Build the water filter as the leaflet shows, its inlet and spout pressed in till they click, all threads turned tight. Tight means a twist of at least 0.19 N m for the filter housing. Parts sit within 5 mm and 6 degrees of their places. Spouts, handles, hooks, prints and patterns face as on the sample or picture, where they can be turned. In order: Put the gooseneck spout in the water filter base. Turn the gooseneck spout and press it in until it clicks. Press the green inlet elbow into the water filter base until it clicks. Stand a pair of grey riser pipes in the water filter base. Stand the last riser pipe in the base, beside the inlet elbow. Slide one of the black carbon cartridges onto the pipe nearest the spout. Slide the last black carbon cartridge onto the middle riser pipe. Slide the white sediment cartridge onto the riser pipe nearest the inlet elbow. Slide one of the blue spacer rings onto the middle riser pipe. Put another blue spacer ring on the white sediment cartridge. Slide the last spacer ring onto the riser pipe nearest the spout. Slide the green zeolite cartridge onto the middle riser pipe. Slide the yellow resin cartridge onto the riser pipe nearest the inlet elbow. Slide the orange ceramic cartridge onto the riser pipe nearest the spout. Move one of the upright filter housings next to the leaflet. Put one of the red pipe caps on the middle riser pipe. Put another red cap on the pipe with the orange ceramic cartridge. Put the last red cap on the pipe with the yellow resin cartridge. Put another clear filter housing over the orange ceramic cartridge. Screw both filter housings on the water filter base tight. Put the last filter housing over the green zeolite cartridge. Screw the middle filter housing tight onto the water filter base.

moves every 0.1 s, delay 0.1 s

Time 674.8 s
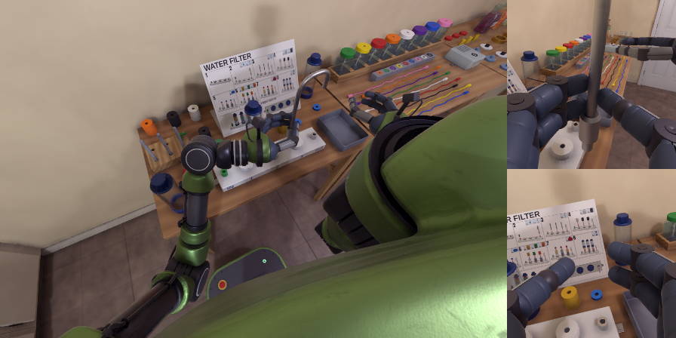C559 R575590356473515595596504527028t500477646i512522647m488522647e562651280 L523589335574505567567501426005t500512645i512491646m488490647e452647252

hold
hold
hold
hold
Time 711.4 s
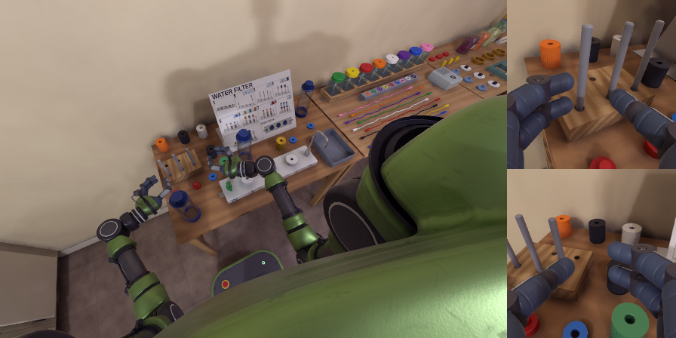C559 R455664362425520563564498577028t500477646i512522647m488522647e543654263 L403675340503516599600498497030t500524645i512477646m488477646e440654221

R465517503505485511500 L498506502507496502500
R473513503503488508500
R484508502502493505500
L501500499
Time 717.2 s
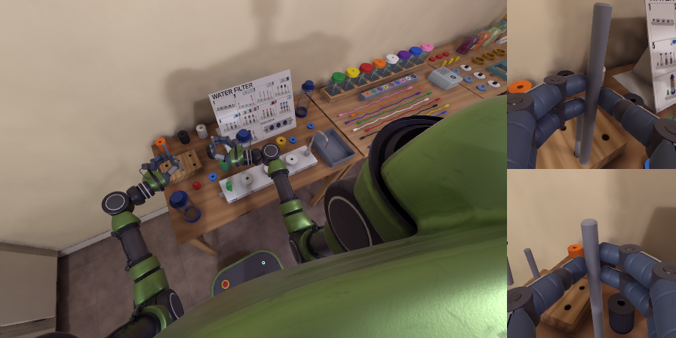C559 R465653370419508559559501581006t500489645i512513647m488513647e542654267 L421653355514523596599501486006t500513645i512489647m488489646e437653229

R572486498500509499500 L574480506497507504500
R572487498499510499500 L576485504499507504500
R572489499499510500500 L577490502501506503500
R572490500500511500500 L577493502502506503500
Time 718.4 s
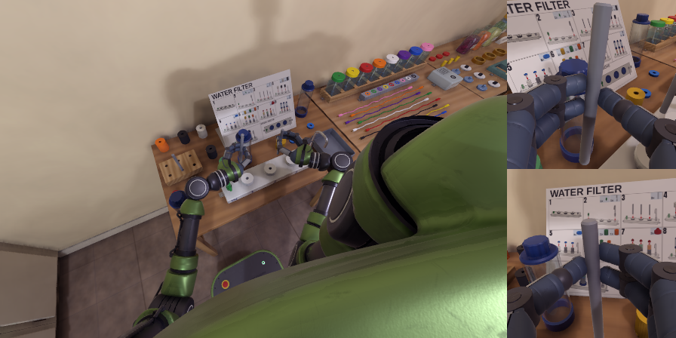C559 R533648372446508584584499555006t500489645i512513647m488512646e537654259 L493649360533516593594504466006t500513645i512489647m488489646e444653229

R545524503500513500500 L569526503508507493500
R530524501500510500500 L562531503507506493500
R516517500 L546533501505504494500
R507510499i500489495m500489496 L531530500503503496500
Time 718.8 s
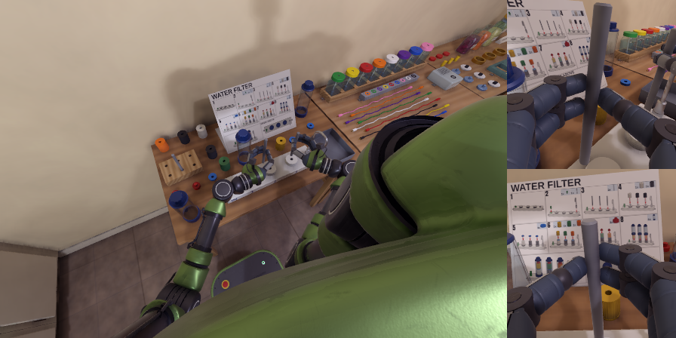C559 R545655373456508589590499544006t500489645i512513647m488512646e536653260 L514658361539506592592500460006t500513645i512489647m488489646e447652235

L516521499
L507511499501501499500
hold
hold
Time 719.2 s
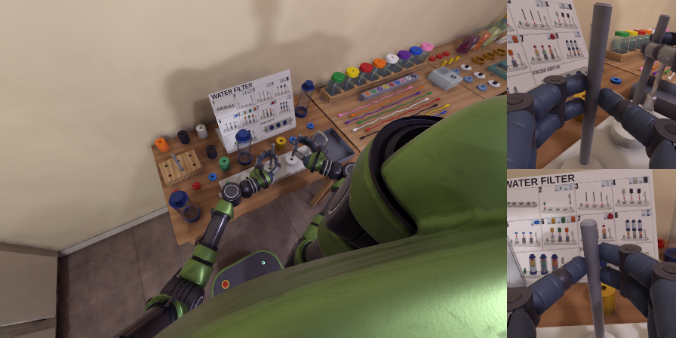C559 R546656373457508590590499543006t500489645i512512646m488513646e536654260 L518663361541504591591499459006t500513645i512489647m488489646e449652237

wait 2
Li500511495
L499499498
R499498498
hold
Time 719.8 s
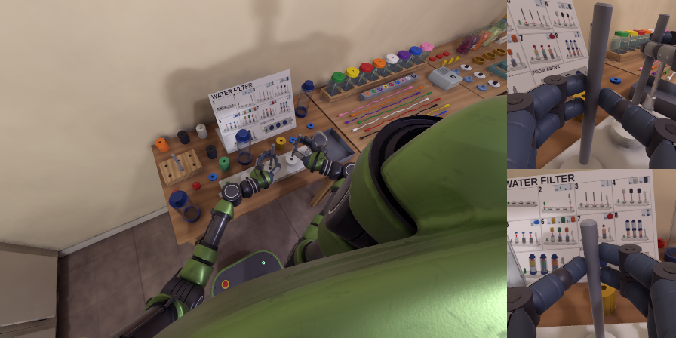C559 R546656373457508590590499543006t500489645i512512646m488513646e536653260 L518664361541504591591499459006t500513645i512489646m488489646e449652237

hold
hold
R499507498499500500500 L499507499
R499514499 L499514498499500500500
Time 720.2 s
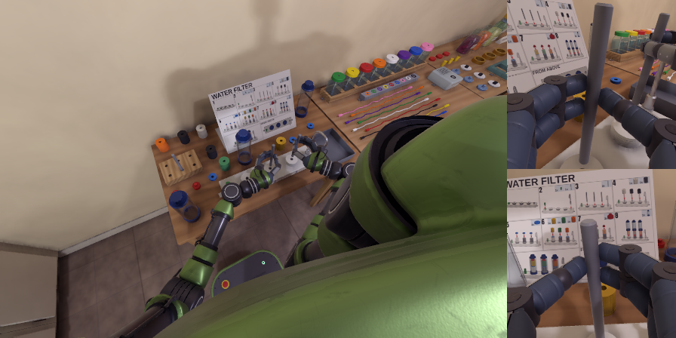C559 R546656372457508590590499543006t500489645i512512646m488513646e536653260 L518664360541504591591499459006t500513645i512489646m488489646e449652237

R499518499 L499518498
R499517499499500499500 L499517498
R499515499 L499515499
R499512498 L500512499
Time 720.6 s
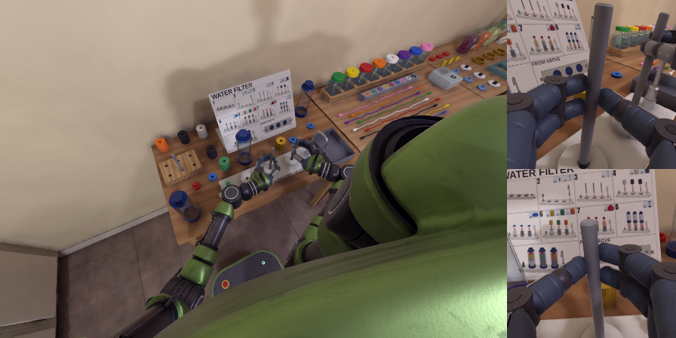C559 R546662373457509590590500543006t500489645i512512646m488513646e536653260 L518670360541504591591499459006t500513645i512489646m488489646e449652237

R499508498 L500508499
hold
R500504499
hold
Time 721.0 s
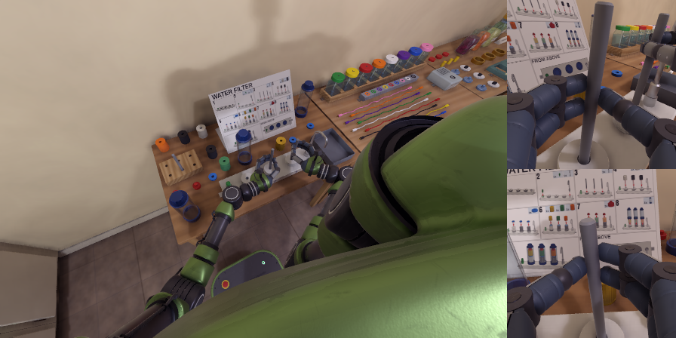C559 R546663373457509590590499543006t500489645i512512646m488513646e536654260 L518671361541504591591499459006t500513645i512489646m488489646e449652239

hold
R500507500t500519491i500484493m500483492 L499508499t500481491i500517492m500515494
R500511500t500528484i500477489m500475488 L499512499t500472484i500524487m500523489
R500515500t500528483i500477488m500475487 L499515499
R500517500i500477488 L500518499499500500500t500472484i500525487
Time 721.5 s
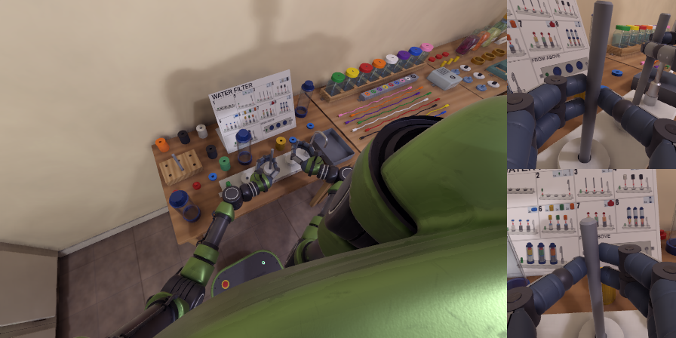C559 R546665373457509590590499543005t500490645i512512646m488512646e536654261 L518672361541503591591499459005t500512644i512490646m488489646e449652239

R499518500t500527484 L500520499
R499517500m500475487 L500519500
R499515500 L500516499
R500510500 L499511499
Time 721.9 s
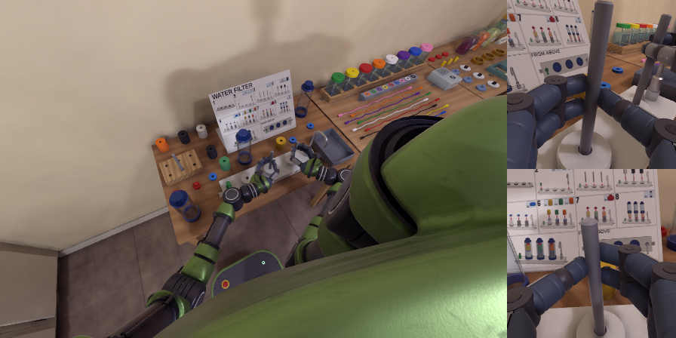C559 R546668373457508590590499543004t500490644i512512646m488512646e537654261 L518675361541503591591498459005t500512644i512490646m488489646e450651240

R500504500t500528483i500477489m500476489 L499504499
R500499500 L499499499
R499498500 L499498499
hold
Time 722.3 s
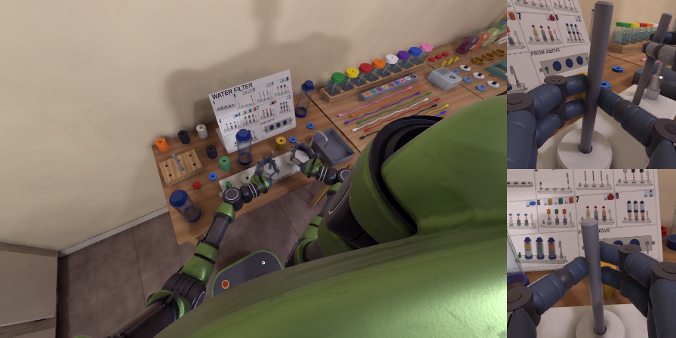C559 R546667373457509590590499543004t500491644i512512646m488512646e536654260 L518675361541504591591498459005t500512644i512490646m488489646e449652239

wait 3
R500499498t500515493i500488495m500487495 Lt500485493i500513494m500512495
Rt500499500i500499500m500499500 L499499497t500501500i500501500m500501500
R501499497t500498500i500501500m500501500 Lt500502500i500499500m500499500
R501499496t500498500i500502500m500502500 L498499495t500502500i500497500m500497500
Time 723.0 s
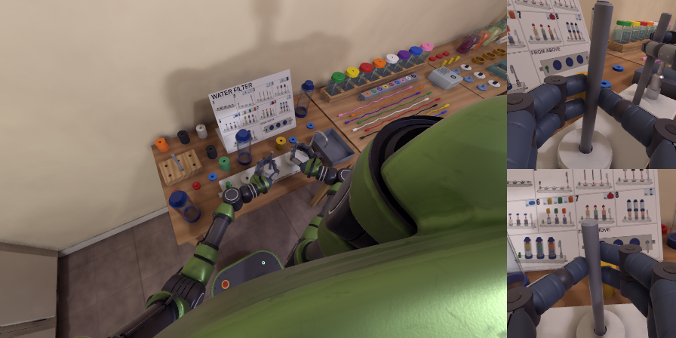C559 R546667372457510590590499543007t500489645i512513647m488514647e536653260 L518675360541504591591498459008t500514645i512489647m488489647e449652238

R503499492t500497499i500503499m500503499 L495499487t500502500i500496500m500496500
R505499487t500492500i500508500m500508500 L489498478t500507500i500490500m500491500
R507499483t500481500i500518499m500516499 L476490469496500503500t500508500
R508499482t500476501i500523500m500522500 L463480467491501507500t500506500
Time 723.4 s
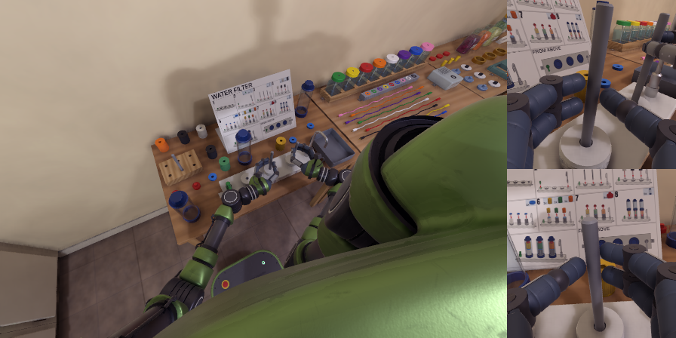C559 R547667370457510590590500543018t500483645i512518646m488519647e535653258 L516675356541505591591498459018t500518645i512483647m488483647e447653232

R506499486t500480501i500518500 L450471473487500511500m500497500
L441467482485499513500t500501501
L435467492483497514500
Ri500501500 L432468498483496514500
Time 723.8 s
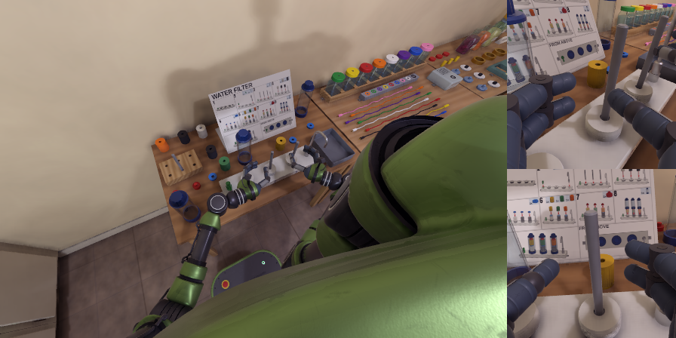C559 R549667367457510590590499543059t500461646i512538646m488538646e534653258 L501667349540521589591503458027t500523645i512478647m488478647e443654222

L429473503484496511500
L427477505486498508500
L425483506489500505500
L424487507491502502500
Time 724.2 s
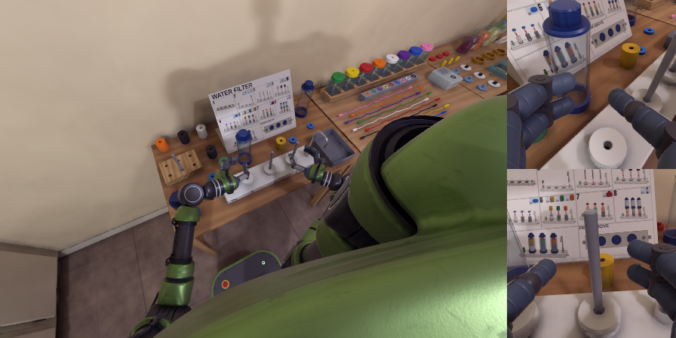C559 R549667366457510590590499543061t500460646i512538646m488538646e534653258 L479659350534540585591507460028t500523646i512478647m488478647e442654226

L424491507493503499500
L424493506495503497500
L424496504497504496500
L424500502498503495500
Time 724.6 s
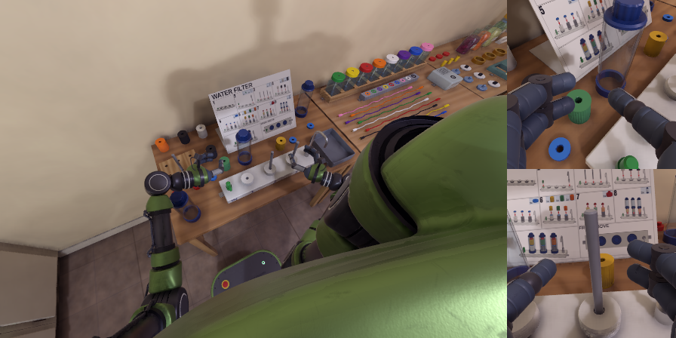C559 R549667366457510590590499543061t500460646i512538646m488538646e534653258 L456657353537546581590503457028t500523646i512478647m488478647e438652235

L424505498501503494500
L426510494504501493500
L429518488509498493500
L435526483513495493500
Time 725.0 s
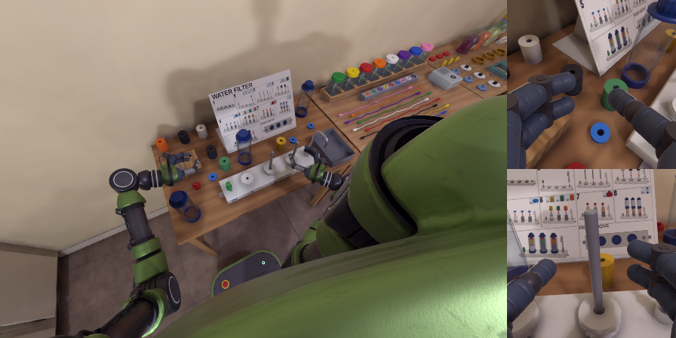C559 R549667366457510590590499543061t500460646i512538646m488538646e534653258 L432658353542542580589498454028t500523646i512478647m488478647e431651240

L446533480516491493500
L457537480519488494500
L470537486519486495500
L480535493518486496500
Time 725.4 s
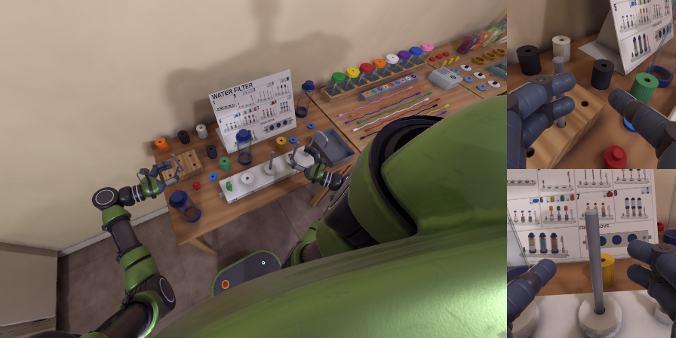C559 R549667366457510590590499543061t500460646i512538646m488538646e534653258 L415668348538524589592498462028t500523646i512478647m488478647e430652235

L489528499515488497500
L494522503511490498500
L498513503
hold
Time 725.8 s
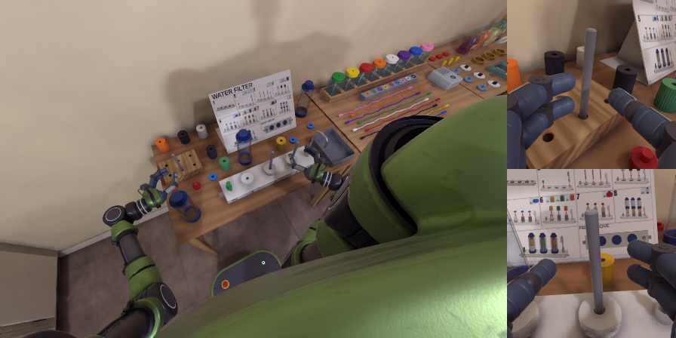C559 R549667366457510590590499543061t500460646i512538646m488538646e534653258 L411676348527508596596499473028t500523646i512478647m488478647e431652233

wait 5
R501500499
hold
hold
hold
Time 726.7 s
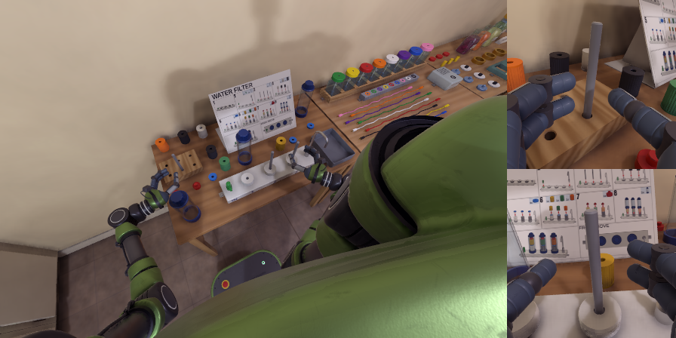C559 R549668366457510590590499543061t500460646i512538646m488538646e534653258 L411677348525507597597499475028t500523646i512478647m488478647e431652233

L503503509501500501500
L505506518
L508509529
L509510534
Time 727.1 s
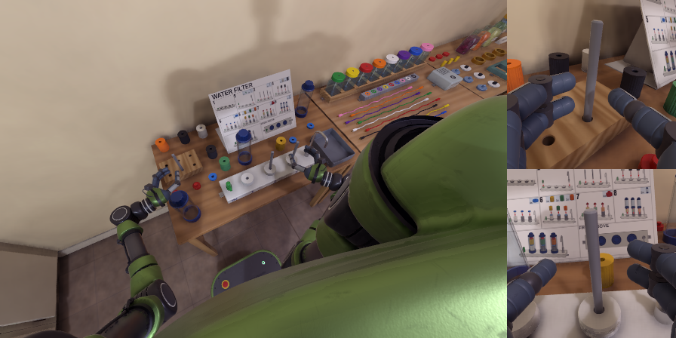C559 R549668366457510590590499543061t500460646i512538646m488538646e534653258 L412679353525506597597500475028t500523646i512478647m488478647e430652236

L508508533
L507506527
L505503517
hold
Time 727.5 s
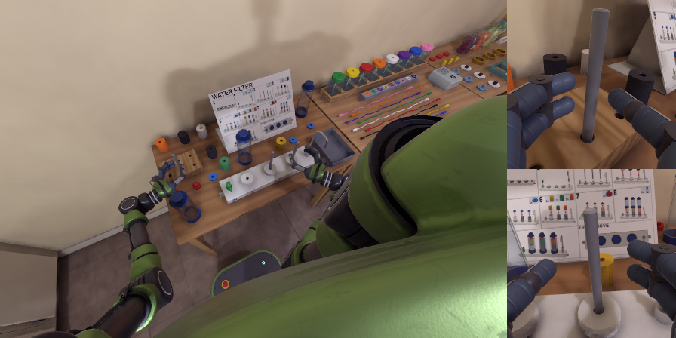C559 R549668366457510590590499543061t500460646i512538646m488538646e534653258 L414681362525506597597500475028t500523646i512478647m488478647e427649243

hold
hold
hold
L500500499t500494500i500505500m500505500
L500501499
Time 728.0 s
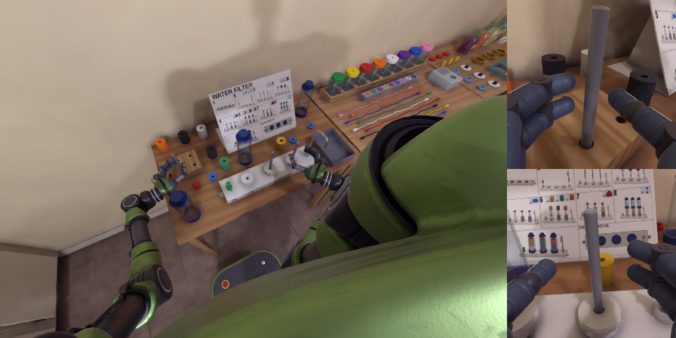C559 R549668366457510590590499543061t500460646i512538646m488538646e534653258 L415682363525507597597500475026t500522646i512479647m488479647e427649244

L500501499499500500500t500494500i500505500m500505500
Lt500494500i500505500m500505500
Lt500494500i500505500m500505500
Lt500494500i500505500m500505500
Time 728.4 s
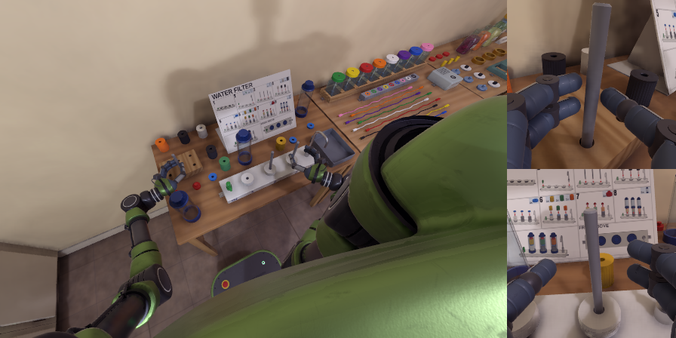C559 R549668366457510590590499543061t500460646i512538646m488538646e534653258 L415682363525507597597500475012t500514646i512485647m488485647e427649244

Lt500494500i500505500m500505500
Lt500498499i500501499m500501499
Lt500494497i500505498m500504498
Lt500489494i500508496m500508496
L500494499t500487494i500511496m500511496
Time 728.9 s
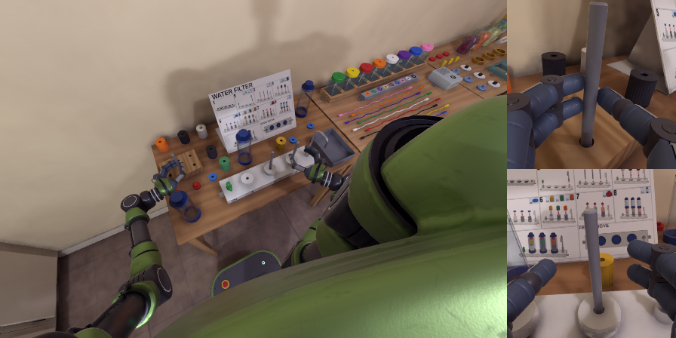C559 R549668366457510590590499543061t500460646i512538646m488538646e534653258 L415682363525507597597500475008t500512646i512487647m488487647e427649244

L500488498
L500480498
L501474499
L501473499
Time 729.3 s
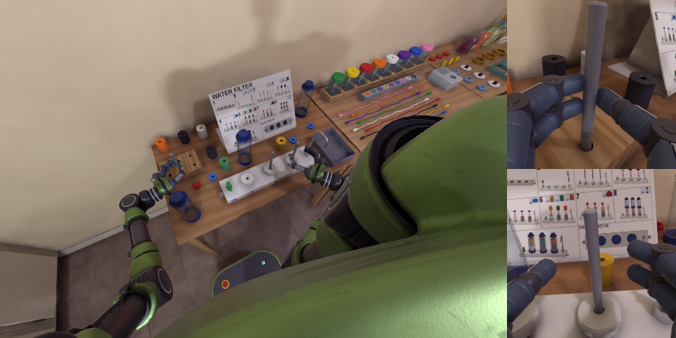C559 R549668366457510590590499543061t500460646i512538646m488538646e534653258 L415678363525508597597500475006t500511645i512487646m488487646e428650242

L501475499
L500483499
L500490499501500500500
hold
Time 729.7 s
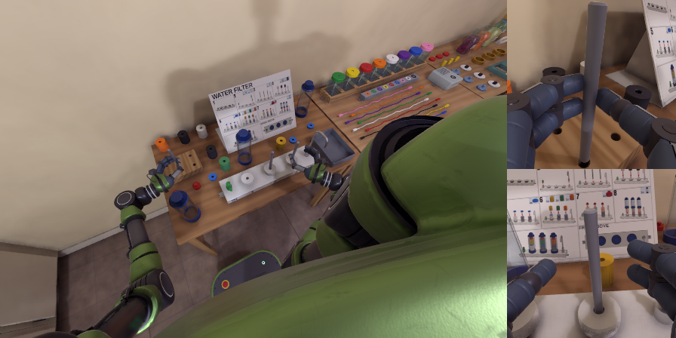C559 R549668366457510590590499543061t500460646i512538646m488538646e534653258 L415672363525508597597500475006t500511645i512487646m488487646e428650241

hold
hold
hold
L508493500498501501500
L518486501495503503500
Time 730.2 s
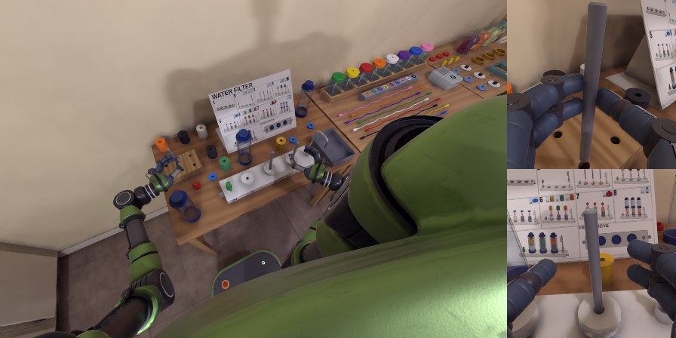C559 R549668366457510590590499543061t500460646i512538646m488538646e534653258 L415671363525507597597500475006t500511645i512487646m488487646e429650241

L533476501491505505500
L546468501488506507500
L555464498486506508500
L561462496487505509500
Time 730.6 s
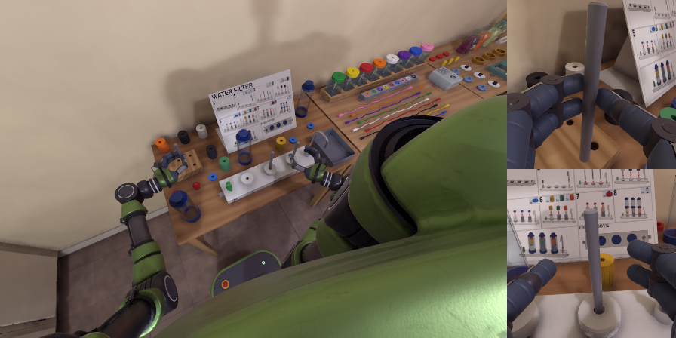C559 R549668366457510590590499543061t500460646i512538646m488538646e534653258 L427663363529520593595504469006t500511645i512487646m488487646e432651239

L564465491489502508500
L567470487492500507500
L568477483496498505500
L570483480500497503500
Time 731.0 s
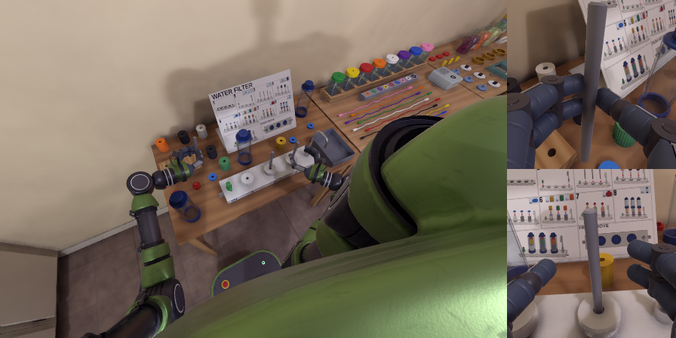C559 R549668366457510590590499543061t500460646i512538646m488538646e534653258 L448654360528532590594509468006t500511645i512487646m488487646e438653234

L570490479503497501500
L571495479506497499500
L571503479509498497500
L570510480512499494500
